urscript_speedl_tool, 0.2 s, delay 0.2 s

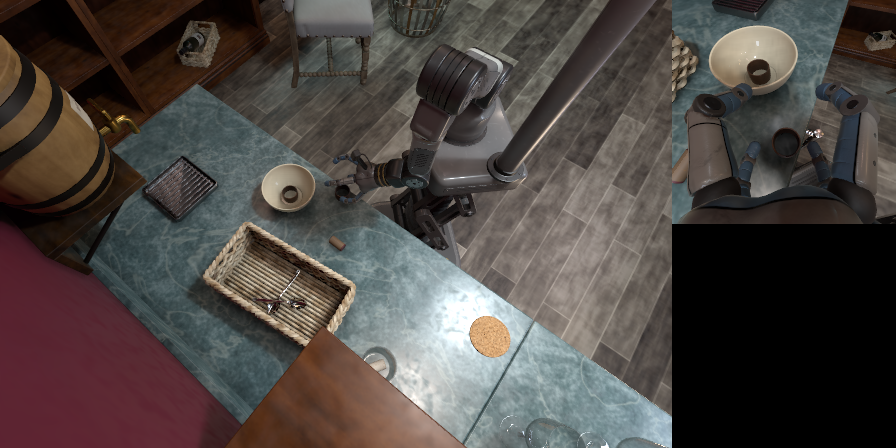R 11 856 522, -78 58 24, 60 58 55, 90, tips 0 -51 123, 51 0 123, 0 52 123, -52 0 123. Camera 942, 0 91 41, 100 0 0

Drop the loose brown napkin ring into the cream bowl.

speedl(in_tool([0.002, 0.001, 0.003, -0.02, -0.01, 0.03]), a=5)
rq_move(72)
set_thumb([0.000, 0.000, 0.000])
set_index([0.000, 0.000, 0.000])
set_middle([0.000, 0.000, 0.000])
set_ring([0.000, 0.000, 0.000])
